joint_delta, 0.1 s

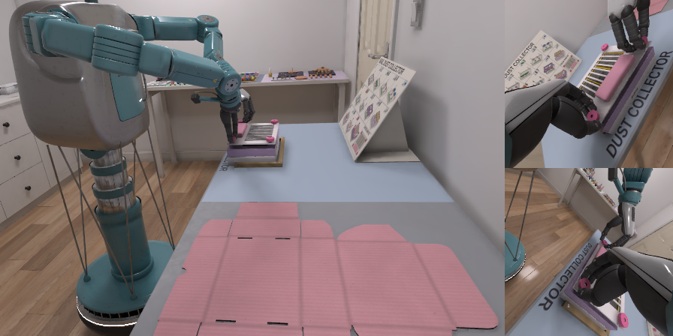R joints 90 37 -104 88 115 -45 -54, 485 -101 91, 0 -1 -100, -1 100 -1, 17, tips 14 31 124, 24 62 125, 6 63 125. L joints 96 36 -114 114 38 -54 80, 488 97 91, 0 0 -100, -93 36 0, 18, tips 16 -29 124, 24 -63 126, 6 -63 125. Torso joints 299. Base. Camera 683 -1117 418, -12 91 -39, 99 11 -6

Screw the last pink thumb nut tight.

R562520404590359643806486t502512497i499496499m500496498 L547516443461596682282485t499496499i499505499m500503499 B500500500
